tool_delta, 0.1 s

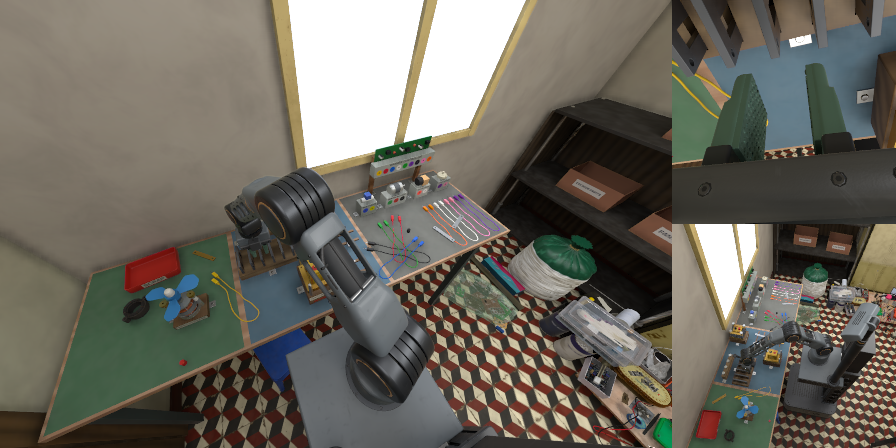R -263 633 448, 0 100 0, 93 0 36, 30. Base. Camera 763, 0 75 67, 100 0 0

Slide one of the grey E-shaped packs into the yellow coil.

R500452509500500496500 B500500500
